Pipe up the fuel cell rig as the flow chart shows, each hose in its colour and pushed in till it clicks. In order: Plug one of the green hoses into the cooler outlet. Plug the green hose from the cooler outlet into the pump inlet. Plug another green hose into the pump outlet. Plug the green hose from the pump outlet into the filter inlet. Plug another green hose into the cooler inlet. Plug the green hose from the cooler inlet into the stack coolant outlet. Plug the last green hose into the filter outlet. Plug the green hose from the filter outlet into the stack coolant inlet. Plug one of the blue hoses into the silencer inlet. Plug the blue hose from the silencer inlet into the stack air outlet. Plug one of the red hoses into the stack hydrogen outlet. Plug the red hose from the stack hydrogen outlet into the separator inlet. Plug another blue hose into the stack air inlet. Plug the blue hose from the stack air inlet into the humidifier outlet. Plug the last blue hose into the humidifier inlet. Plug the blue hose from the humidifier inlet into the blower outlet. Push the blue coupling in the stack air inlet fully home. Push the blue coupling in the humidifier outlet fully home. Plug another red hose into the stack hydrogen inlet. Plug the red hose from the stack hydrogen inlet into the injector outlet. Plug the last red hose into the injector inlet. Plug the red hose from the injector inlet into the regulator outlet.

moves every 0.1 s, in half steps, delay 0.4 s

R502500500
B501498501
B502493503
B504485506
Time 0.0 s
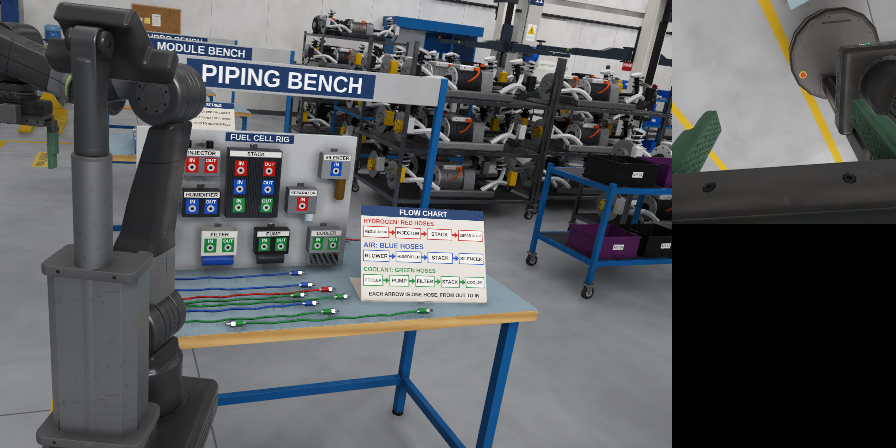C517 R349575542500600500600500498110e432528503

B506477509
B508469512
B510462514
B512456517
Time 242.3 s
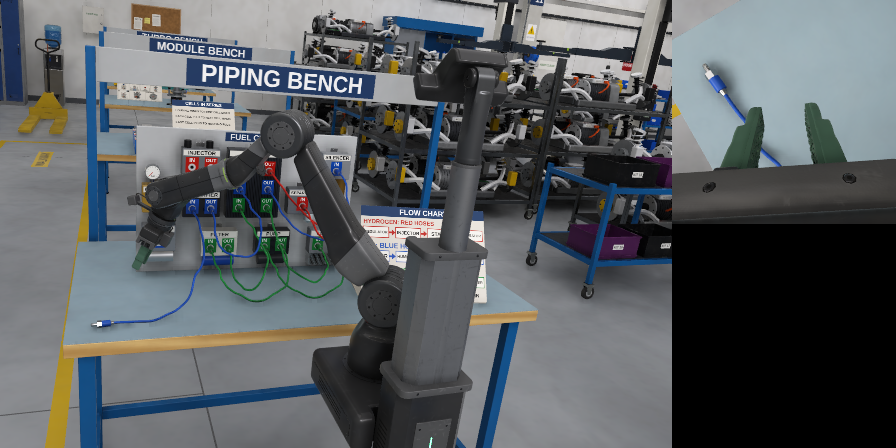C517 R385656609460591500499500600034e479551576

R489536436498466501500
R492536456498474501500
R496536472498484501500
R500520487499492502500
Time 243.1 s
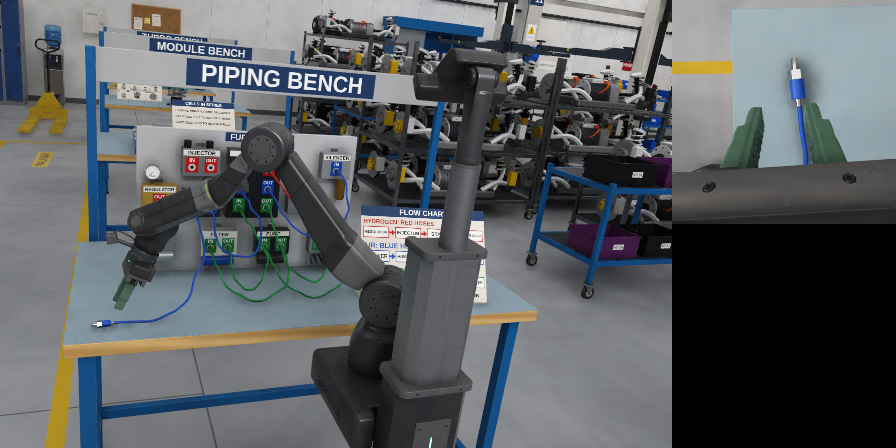C517 R380673587461590482458500591034e469559572

R491518508501498496500
R482536513502498494500
R476548510504498495500
R478548504503498497500
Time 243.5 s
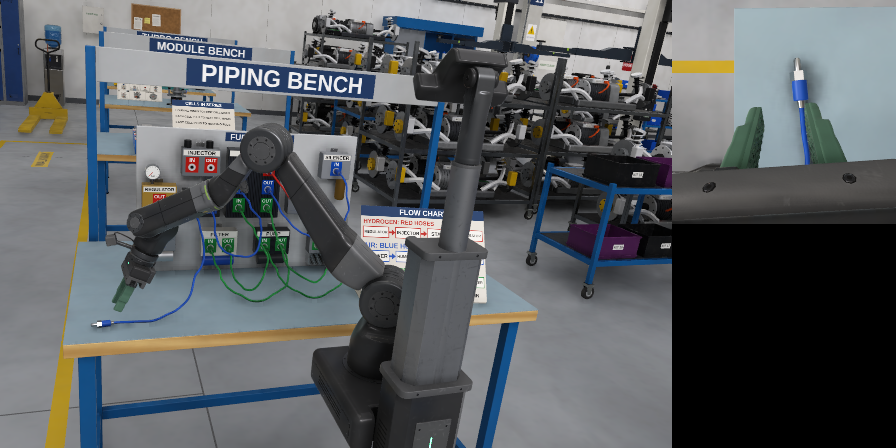C517 R380673587461590482458500591034e469559572

R484538497
R490526497
R497514497
R499508498
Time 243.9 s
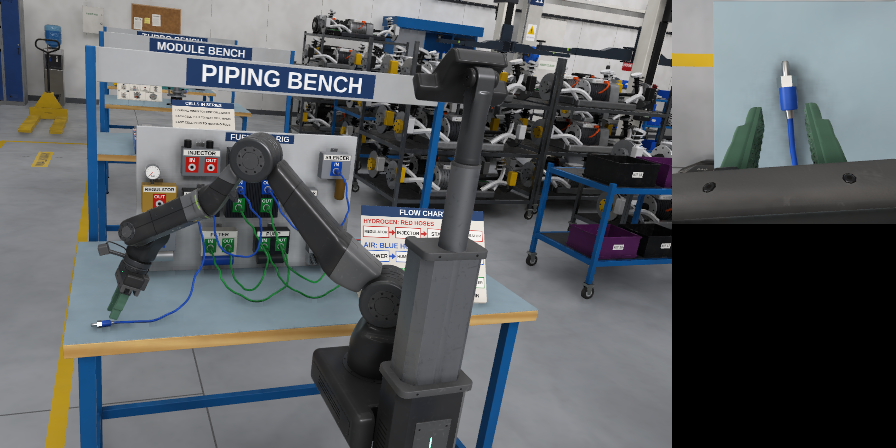C517 R375682589465592483456500590034e462567573

hold
hold
R502498499500500500466
hold
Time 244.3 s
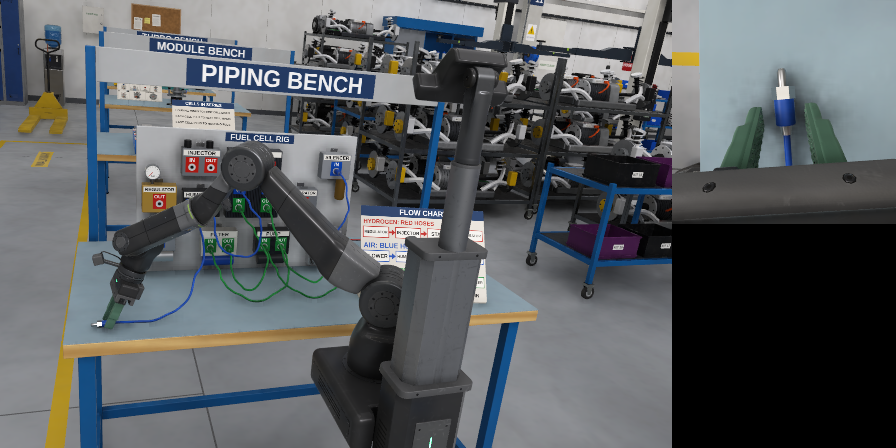C517 R373686589465592483456500590034e459570573

hold
R502498501
hold
hold
hold
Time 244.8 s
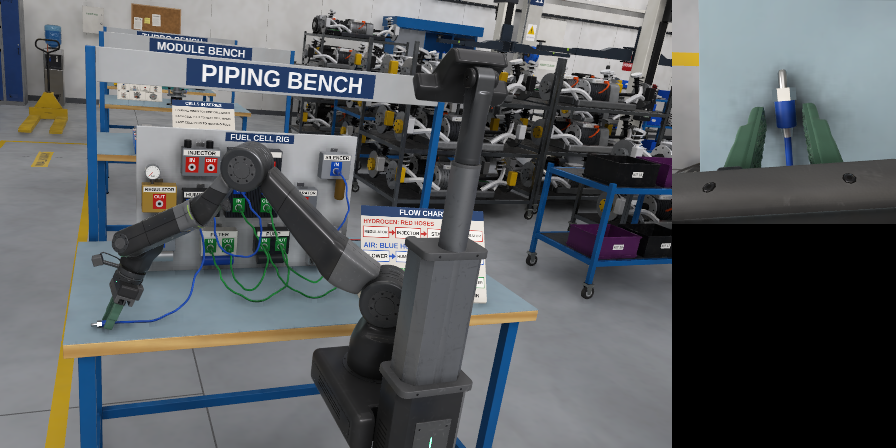C517 R373687589465592483456500590016e459571573

hold
R504476507500506500500
R505456518500514500500
R508458536499524502500
R511476547500532500500
R512484553500536500500
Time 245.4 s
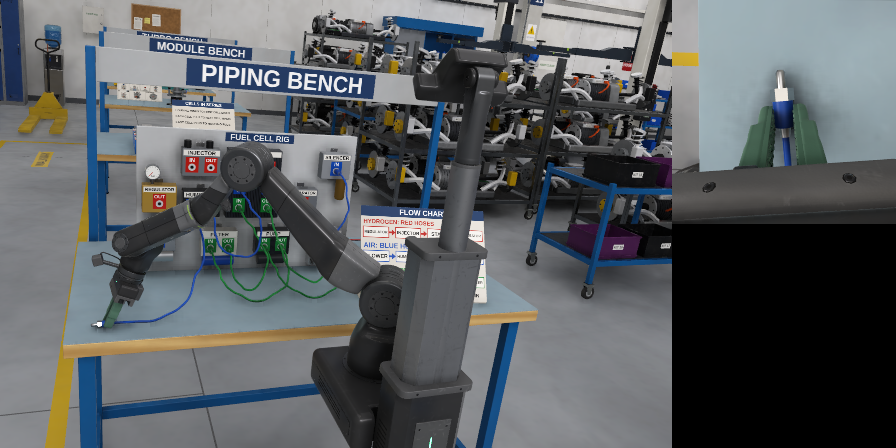C517 R373685589465592483458500591015e460570573

R511484555500538500500
R511482555502538501500
R511480555502536501500
R511480555500536500500
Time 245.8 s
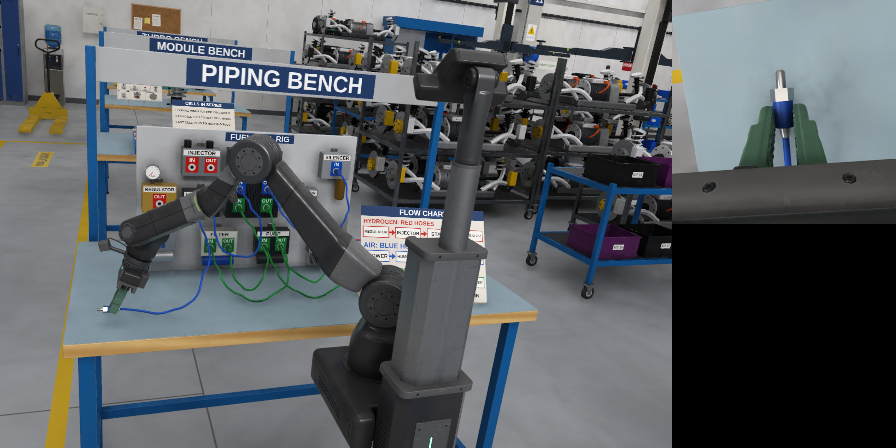C517 R375679598462592491478500598015e464565575

R513482556500538500500
R513482556502538501500
R514482554502536501500
R513482556500536500500
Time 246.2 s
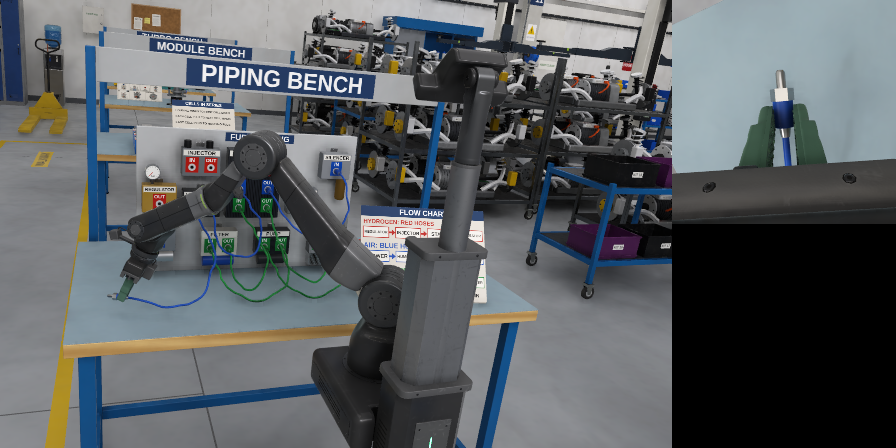C517 R377675610461592502505500600015e466564578

R513482556500538500500
R513482556500538500500
R511482555502536501500
R511482555502536501500
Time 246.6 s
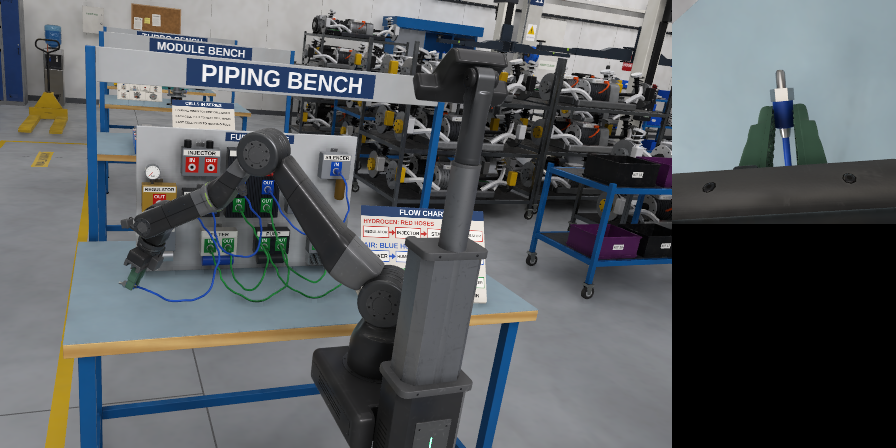C517 R379672623463592513532500595015e467563581

R514482554500538500500
R514482554500538500500
R513482556502536501500
R512482553502536501500
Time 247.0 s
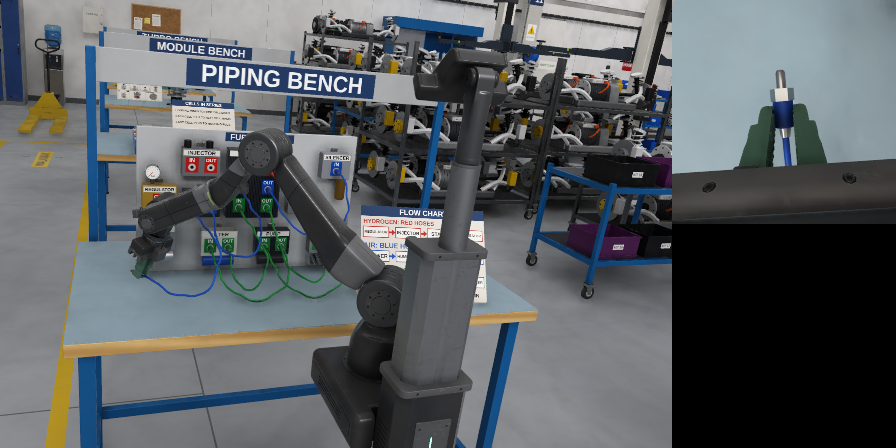C517 R381669635468592522557500582015e468563584

R512480553500538500500
R514482552500538500500
R515484550502536501500
R512486543502530501500
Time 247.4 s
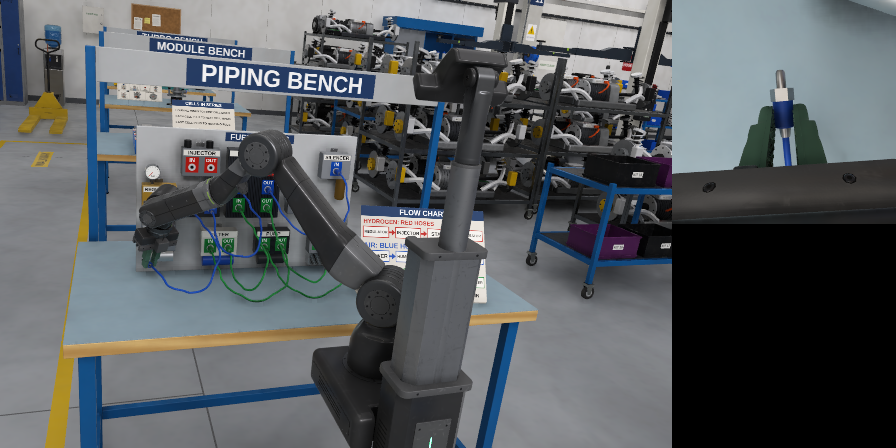C517 R383665646475592531577500564015e467565588

R507486540500524500500
R502490536500518500500
R497494530500510500500
R497496518
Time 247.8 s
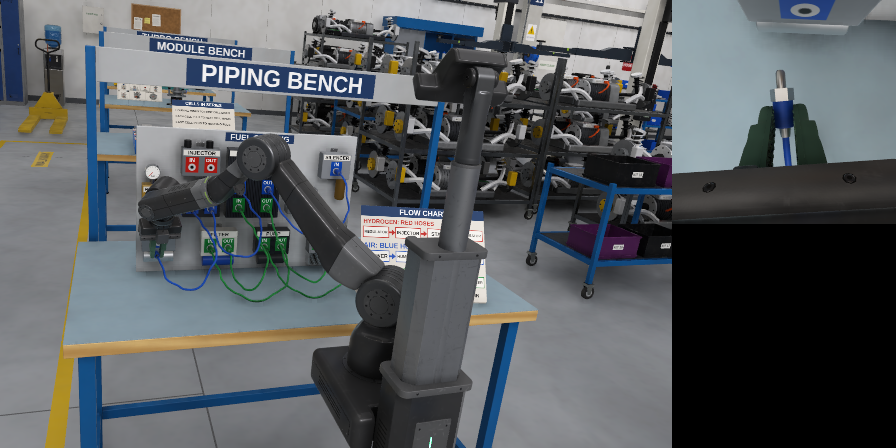C517 R386662657484592536591500542015e466568592

R500498506
hold
hold
R501498504502500501500
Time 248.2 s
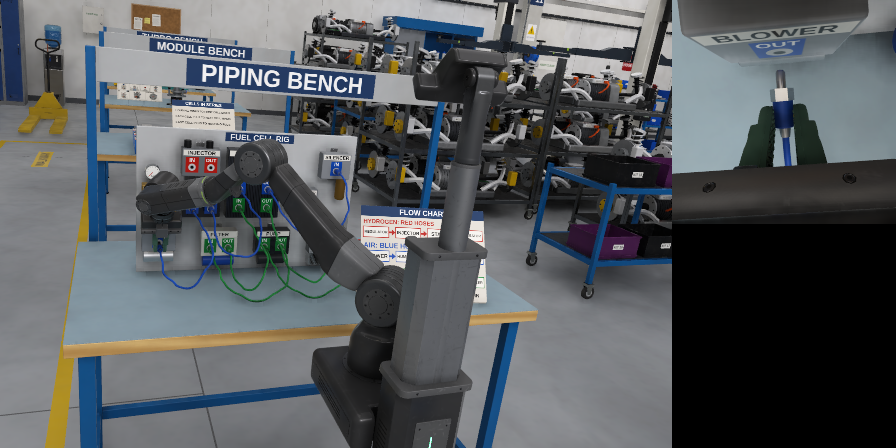C517 R385661664487592537594500533015e464572595

R499498510
R499498512
R499496512
R499496512
R499498512
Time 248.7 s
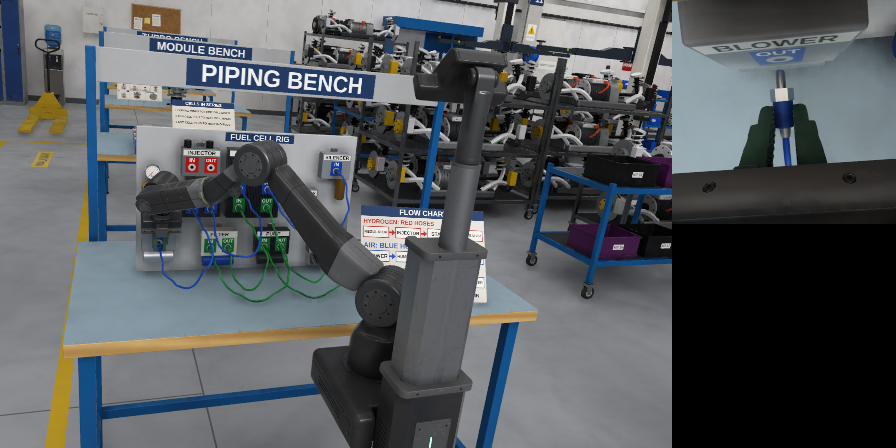C517 R385661665487592538594499534015e464573595

R499498510
hold
hold
R499498512503500503500
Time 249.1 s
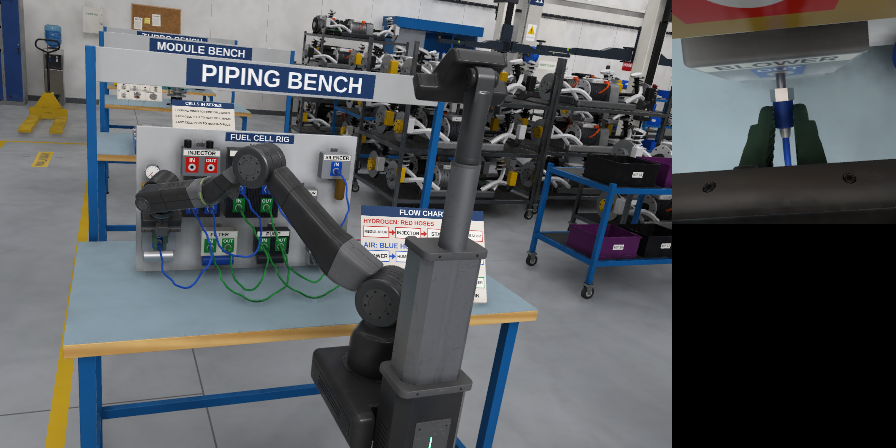C517 R384661667487592538594499534015e463575597

R496500520
R496498522
R492498527
R492498527
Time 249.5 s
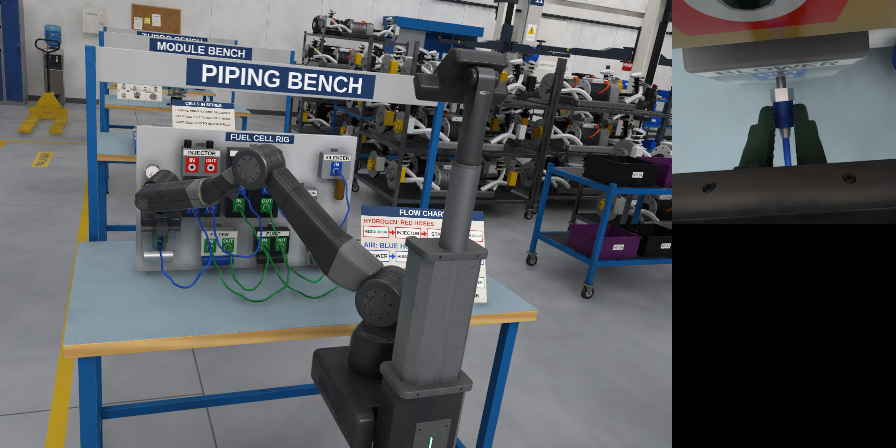C517 R384661668487592538594500533015e463575597

hold
hold
R500498506503500503500
R504498495501500502500
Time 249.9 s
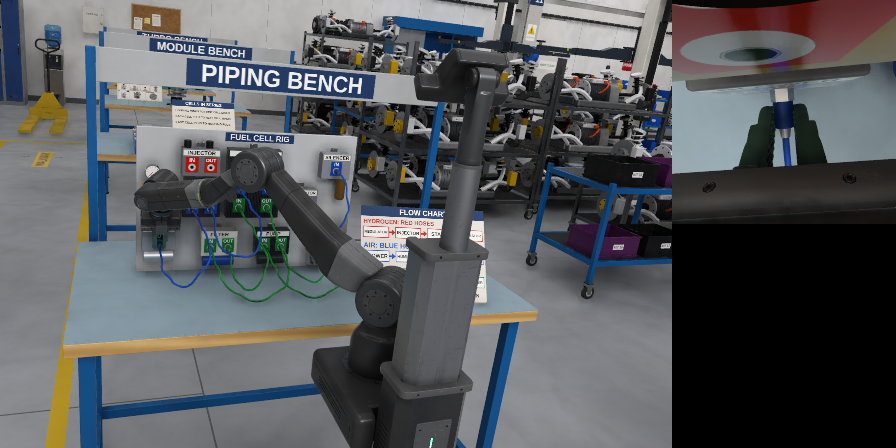C517 R383661670488592537594499533015e462578599

R506498493
R506496495500500500500
hold
hold
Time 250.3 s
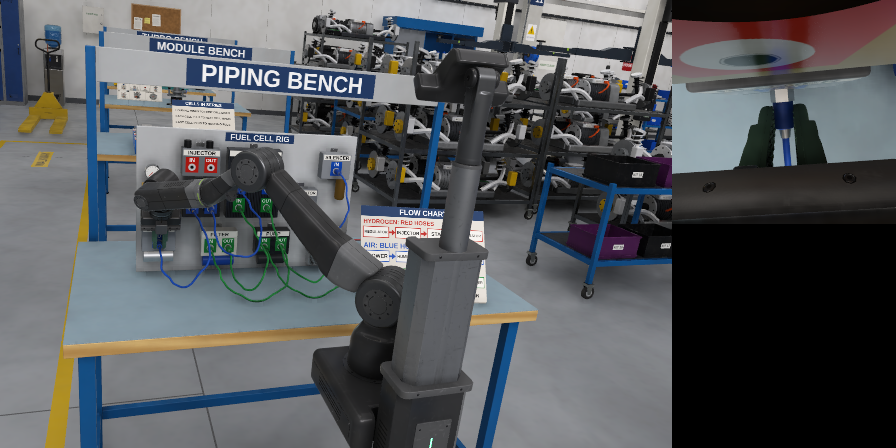C517 R383661670487592537594500533015e462577598

R504498499
R503498503500500500515
hold
hold
hold
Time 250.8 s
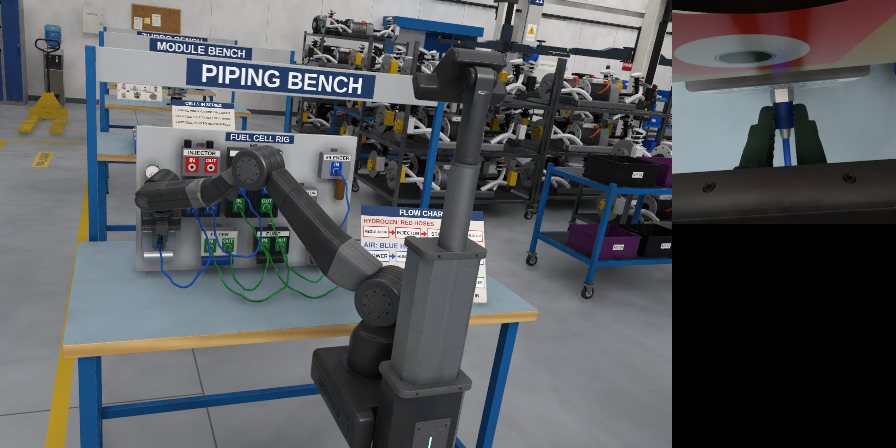C517 R383661670487592537594500534015e462576598

hold
hold
hold
hold
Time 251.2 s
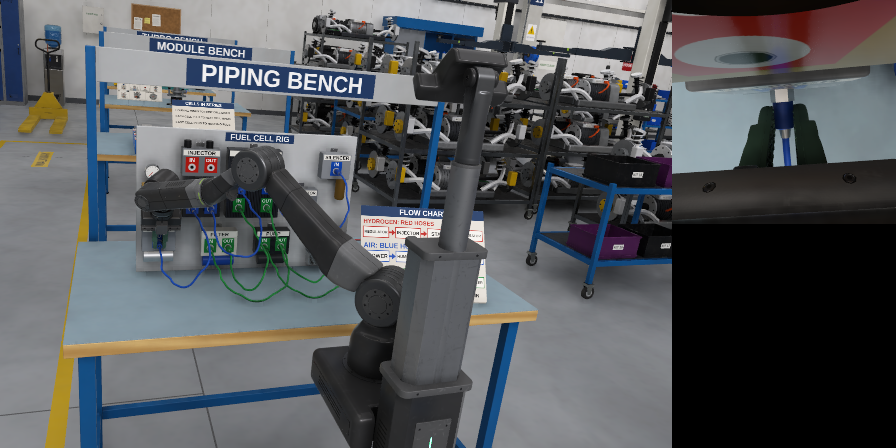C517 R383661670487592537594500534030e462577598

R500472485502502499500
R492448471502504499504
R468440453501508498500
R443450444499514496500
R435454437500518494500
R445446432502520494500
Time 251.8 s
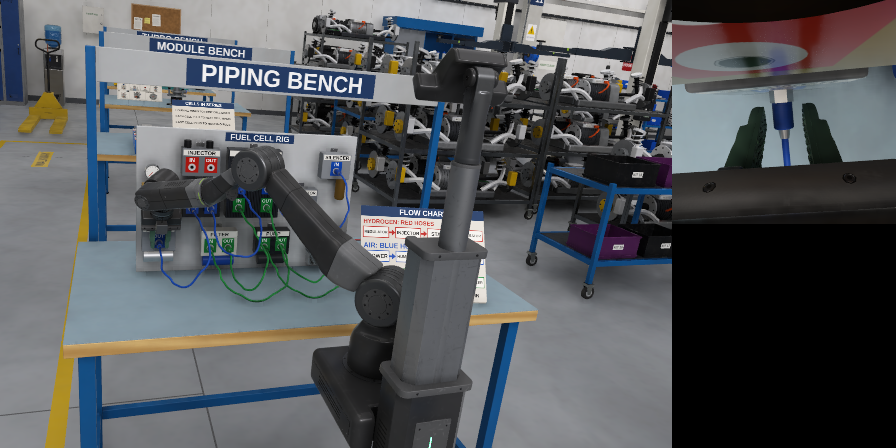C517 R383658669488592538594499533030e463575596

R480430432501520496500
R519420435501520498500
R554416445501518498500
R573428450501516498500
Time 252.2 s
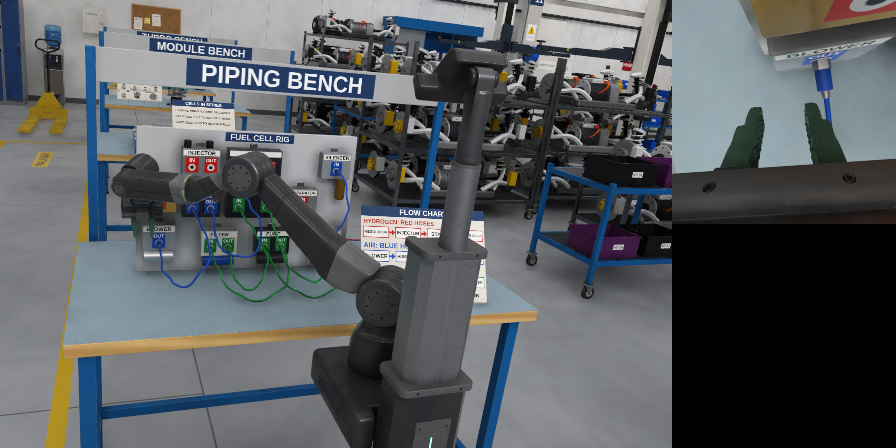C517 R371647657495592539597496523034e454584590

R588444457500518500500
R599460460499518502500
R607476462499518502500
R610488465500518500500
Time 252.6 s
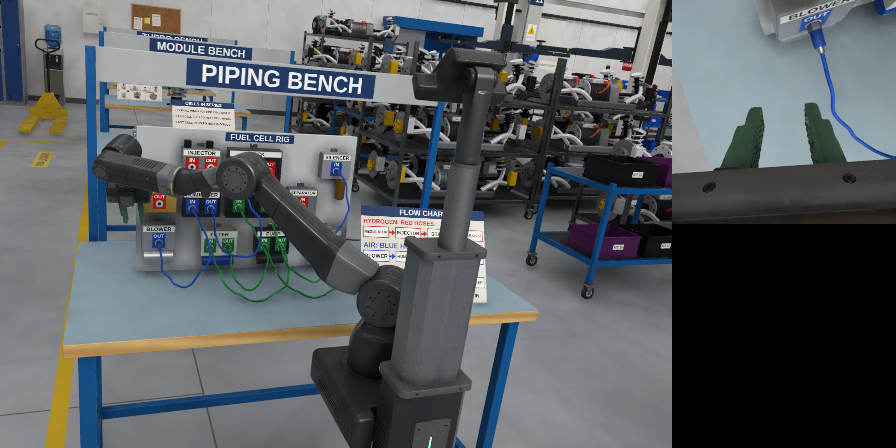C517 R376631644502592540599494509034e461571582

R611496470500516500500
R612500472500516500500
R613500477499516502500
R612500480499518502500
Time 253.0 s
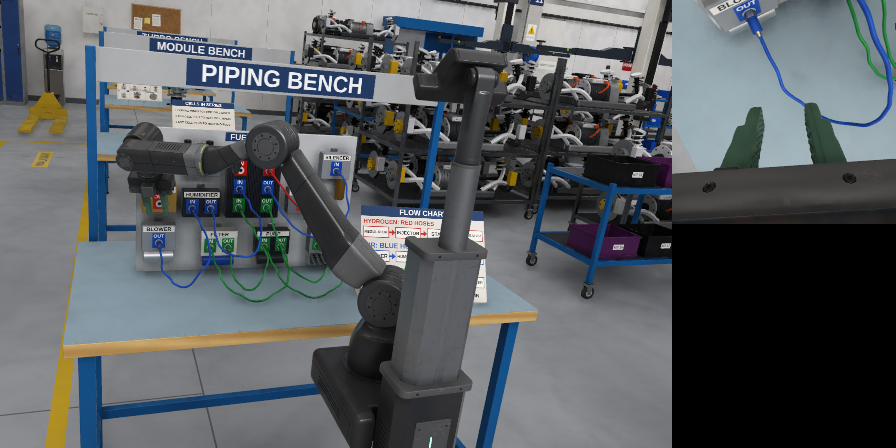C517 R397624636506592540600495496034e479551576

R614502489499518502500
R615508500500516500500
R609516519502516501500
R600524537501516502500
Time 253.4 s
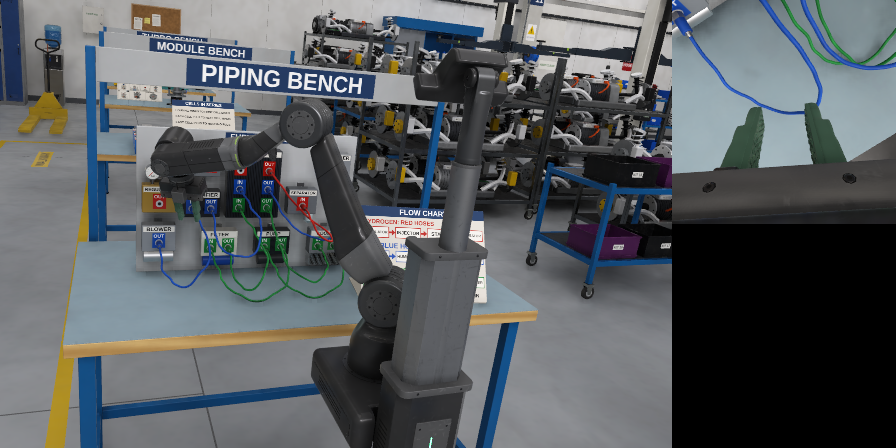C517 R420624630509592539599497484034e496539572

R581538559499516502500
R562546572499514502500
R541550574500512500500
R525542564500508500500
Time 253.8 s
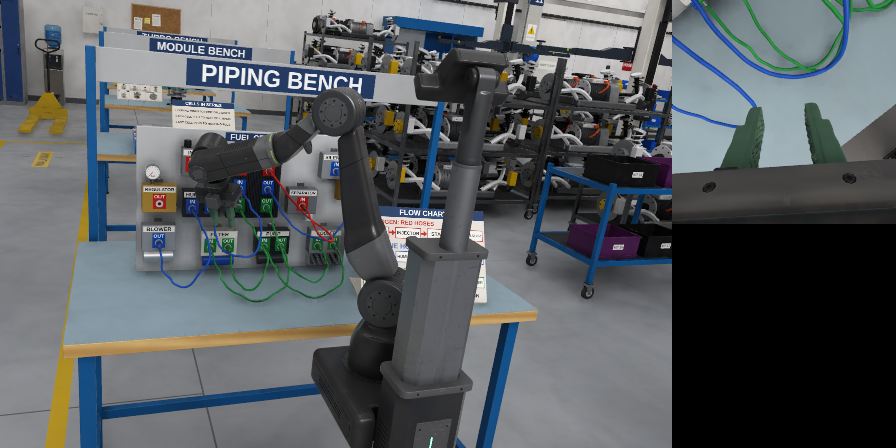C517 R443627632513591538596498472034e510534572

R512524539
hold
R502498501501500502500
hold
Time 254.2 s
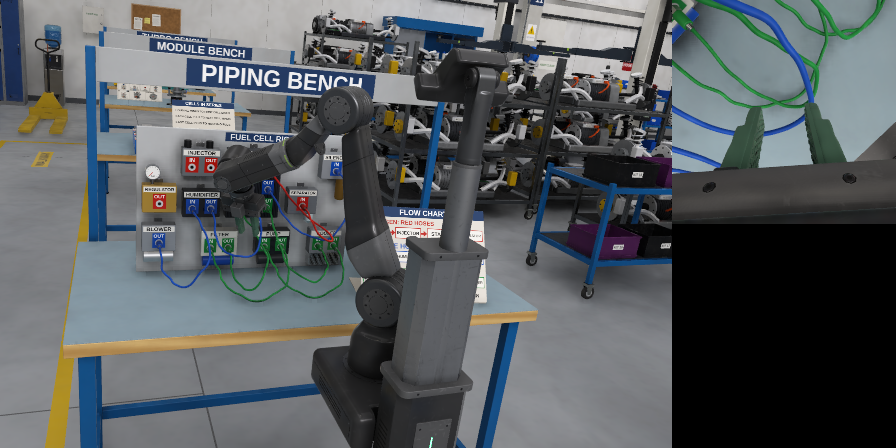C517 R455637646515592536593499463034e508536579

hold
hold
B499498501
B498494503
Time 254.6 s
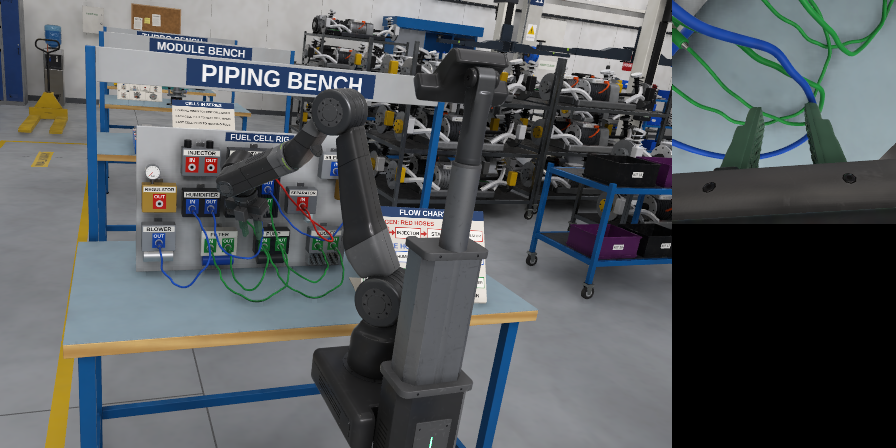C517 R455639650515592536593500462034e507536580

B496490505
B494485507
B492481508
B491476511
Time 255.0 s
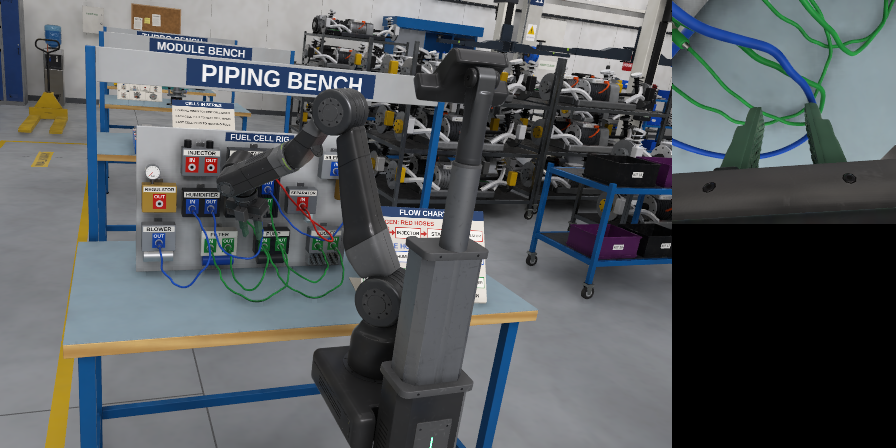C517 R456639649515592536593500462034e508536580

B490472513
B488468515
B486464516
R503498497 B485460518
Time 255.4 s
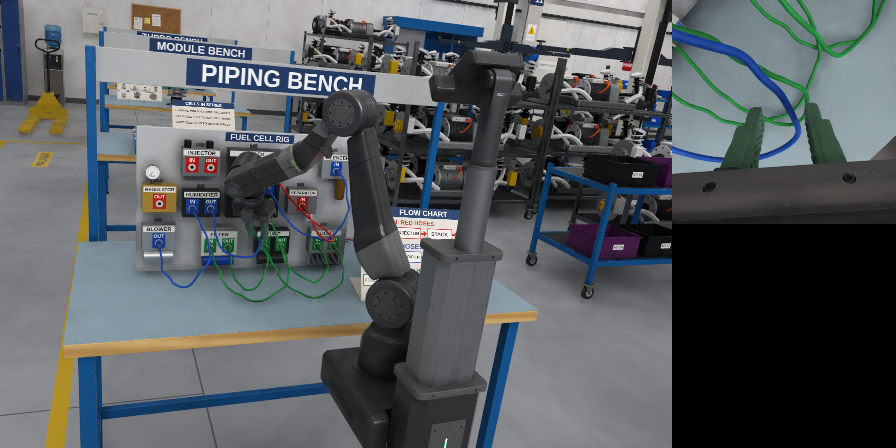C517 R462639647514592537594500465034e516536579

B484456520
B482453522
B481450523
B480446525
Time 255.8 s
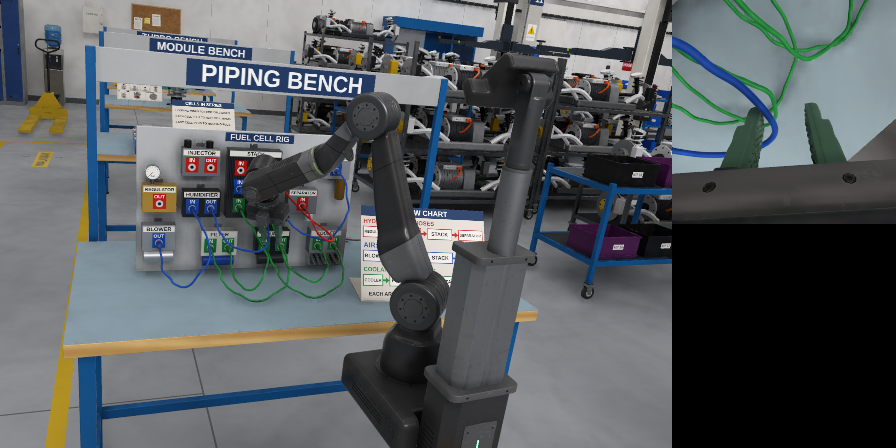C517 R473639643512592538595500469034e531536577

B479443526
B477440528
R514500485497502496500 B503508496
R506512474
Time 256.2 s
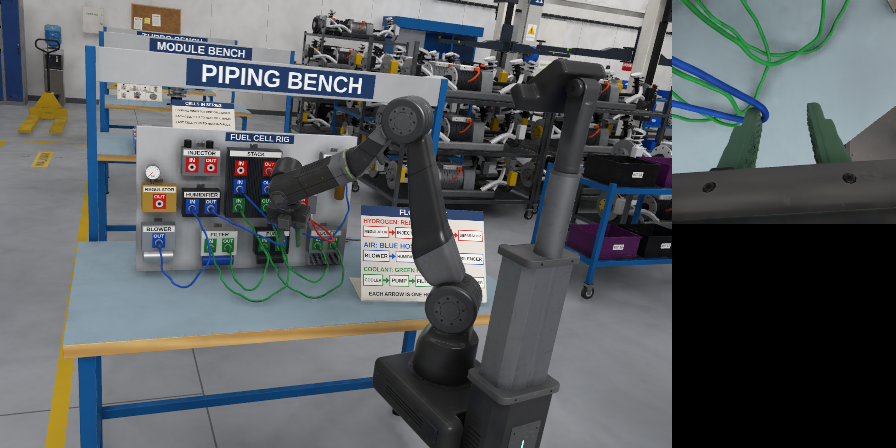C517 R486637640506591541597504477040e551536576

R526504486494502493504
hold
hold
R520508485
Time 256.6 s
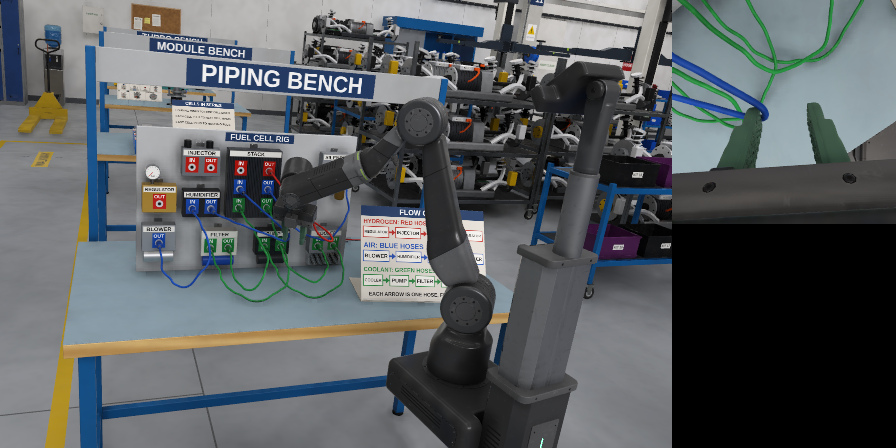C517 R484635640501590544598509480037e554536575

hold
hold
hold
hold
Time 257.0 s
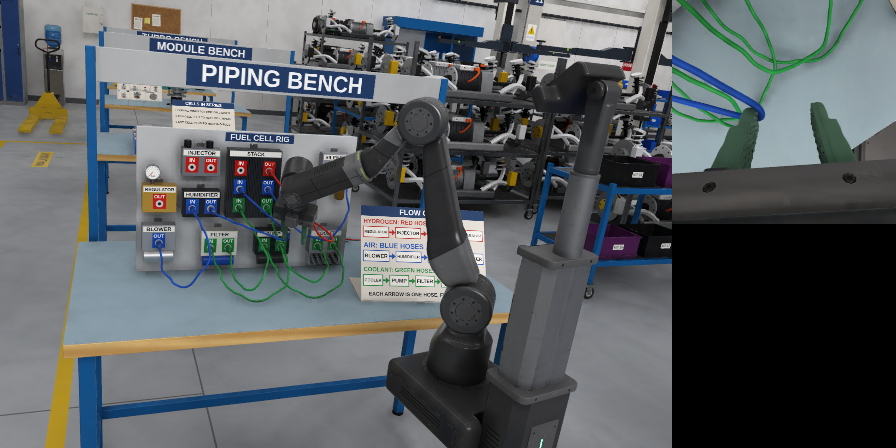C517 R486635641501590544598509480045e554536575

R504498497500500500507
hold
R509500495
hold
hold
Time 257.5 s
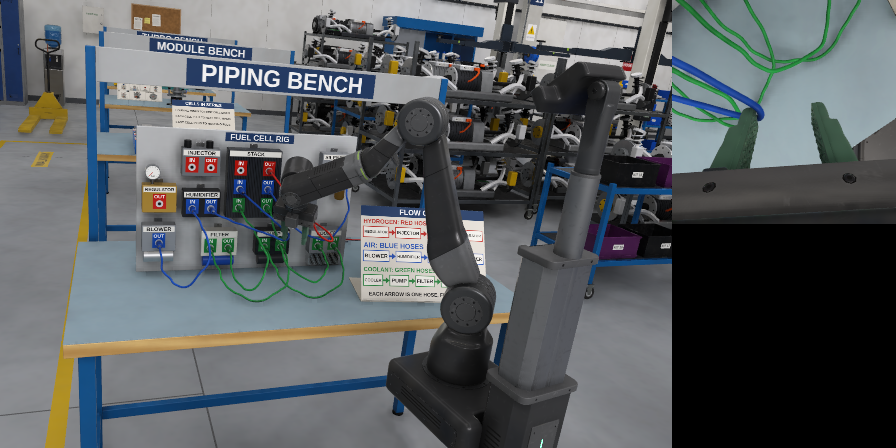C517 R485635641500590544598509480044e554536576

hold
hold
R491496500498502499510
R472486507
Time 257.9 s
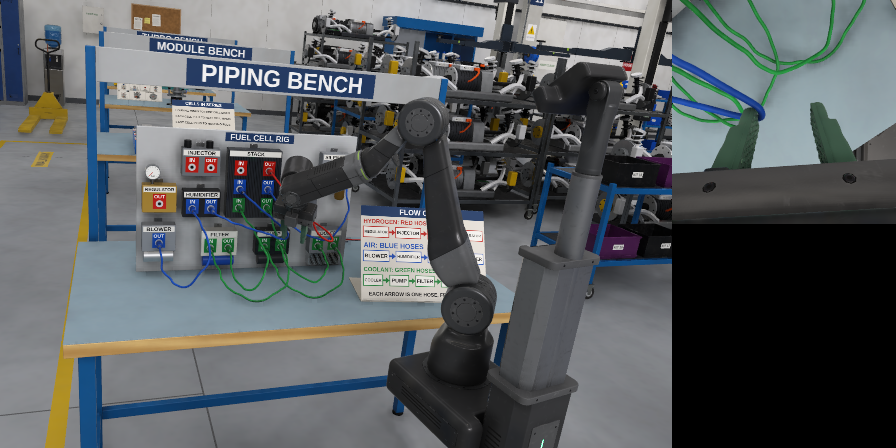C517 R485635641500590544598510480043e554536576

R465458508499500497500
R473430505
R486414498500498500500
R494410493499496502490
R501412483500488500500
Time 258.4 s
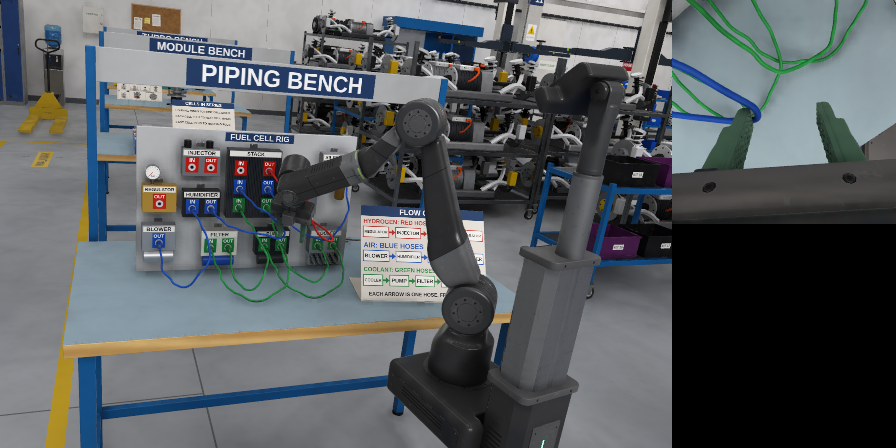C517 R481633642501590544597509480053e551537577

R507416475500482500500
R514420471500480500500
R514428474500480500500
R509444480500484500500
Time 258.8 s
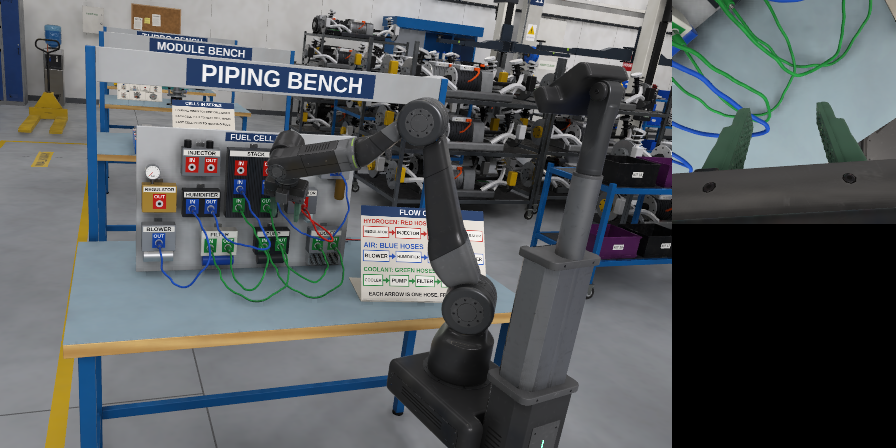C517 R478615641500590543598509482053e556535574

R507460485500488500500
R503478493
hold
hold
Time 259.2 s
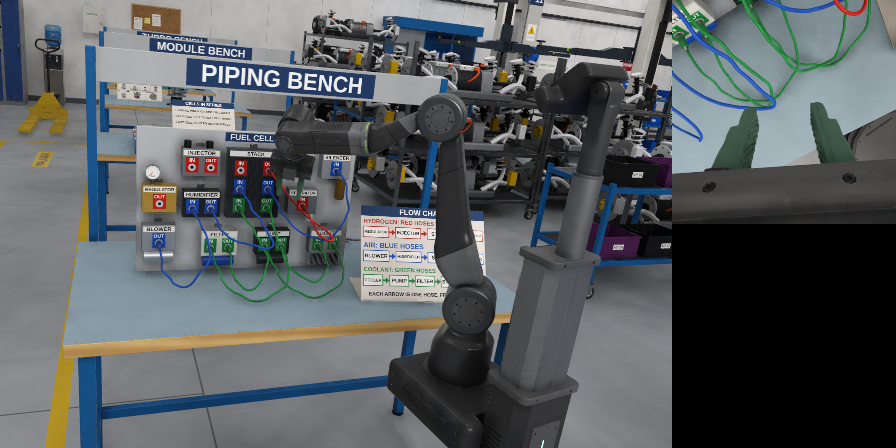C517 R480599636494590543600509497043e565531570

hold
hold
hold
R478498518499496502487
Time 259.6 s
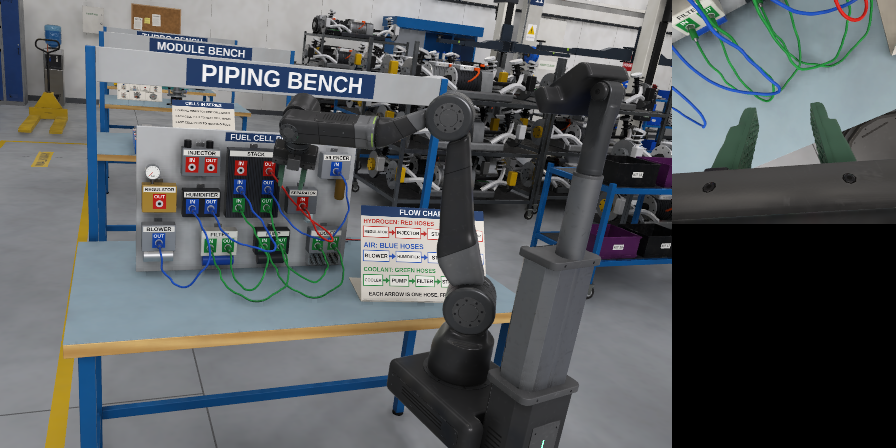C517 R480595634492590543600508501043e567531570

R451496539496490503500
R429500557496488503500
R423502566496486503500
R426510574496484505500
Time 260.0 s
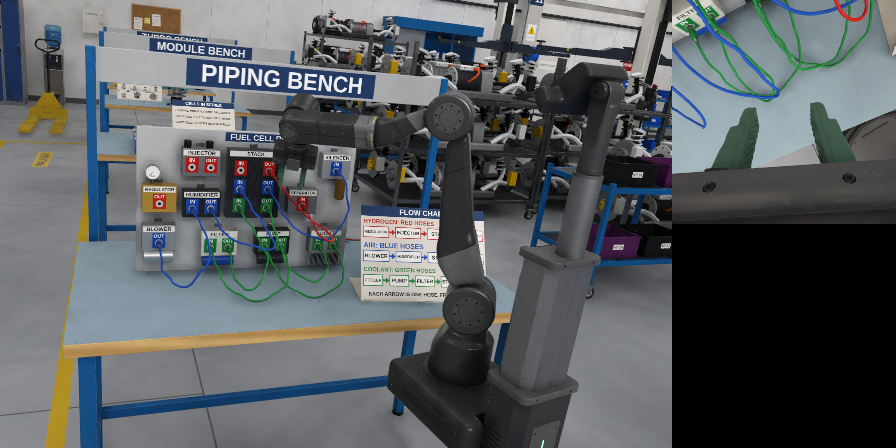C517 R479595635492590543600509501043e565532570

R434516580497484505500
R446526587497484505500
R454532589497482505500
R460534591497482505500
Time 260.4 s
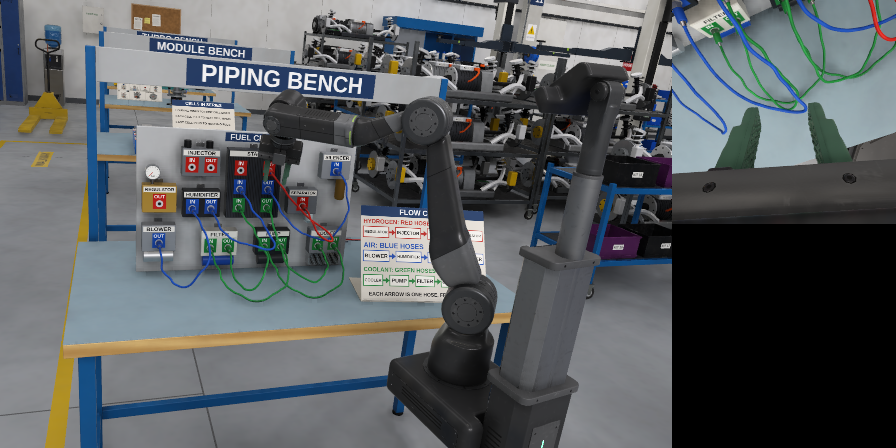C517 R464595647487591539599510510030e549538579

R461532588496484505500
R461530583496486505500
R466528577497486505500
R474524561498488504500
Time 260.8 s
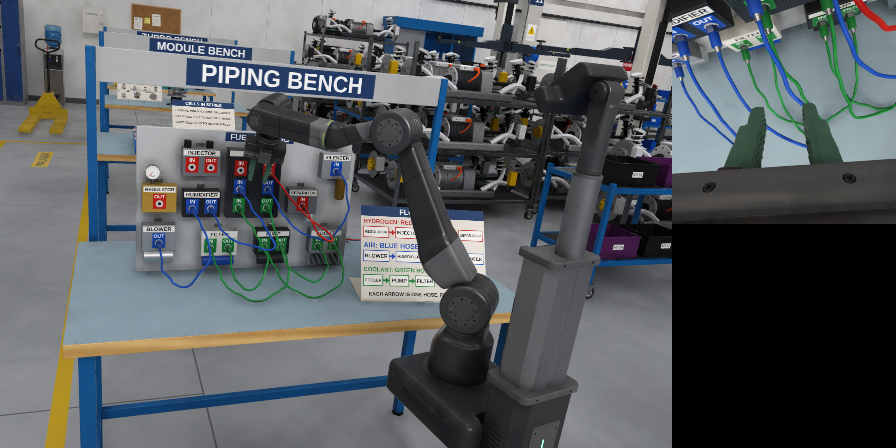C517 R452602666479592534597514522030e537548592

R483522541
R492512518
R498502504
R503496499
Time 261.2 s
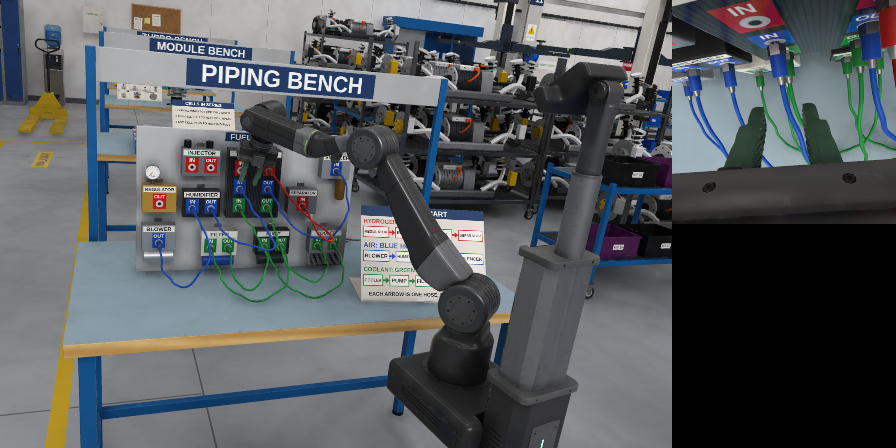C517 R444609683474592529593517531030e527562605

R504498500500498500500
hold
hold
R498512504
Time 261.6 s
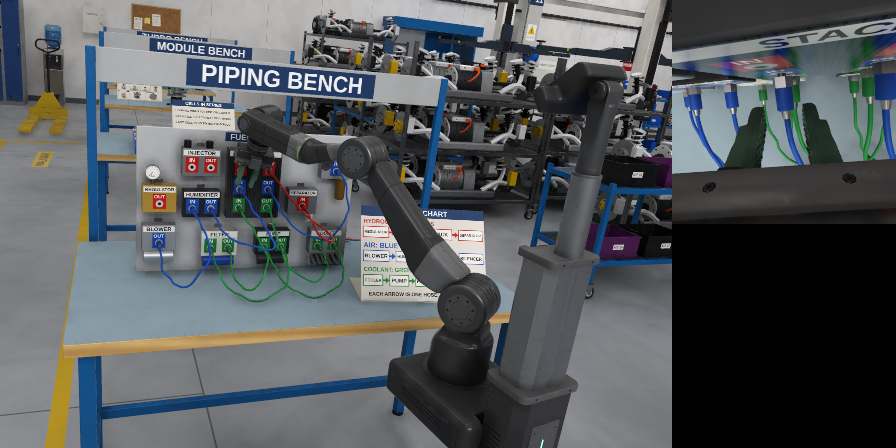C517 R442611687473592528593517533030e525565607

R492526507
R491532509502502501500
R494524508
R498512504
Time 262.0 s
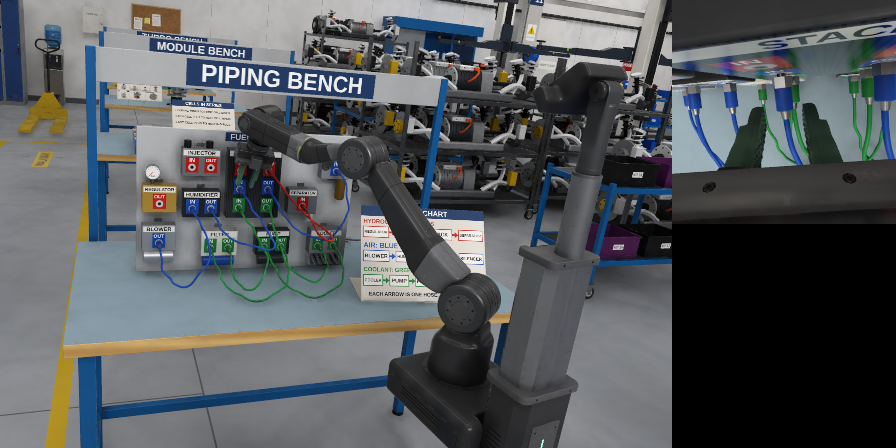C517 R442611687473592528593517533030e525566607

hold
hold
R505498498499500502470
hold
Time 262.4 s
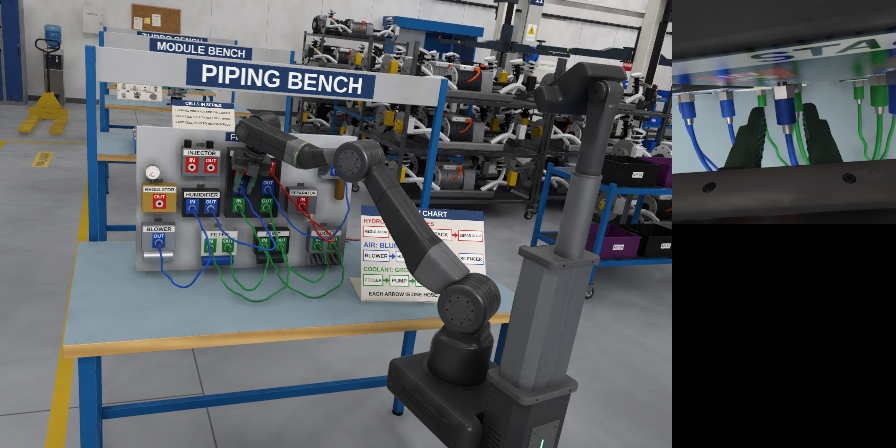C517 R440617689473592529593517533030e523568608

R504498500500500500500
hold
hold
hold
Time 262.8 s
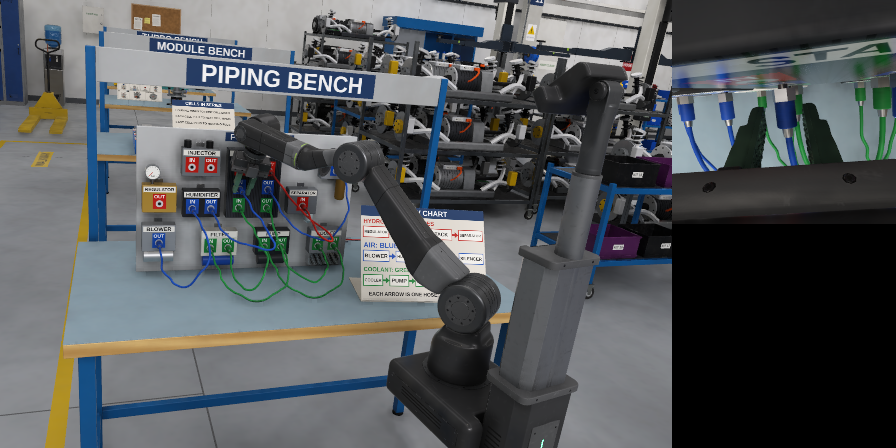C517 R440618689472592529593518533030e523568608

hold
hold
hold
R500498504
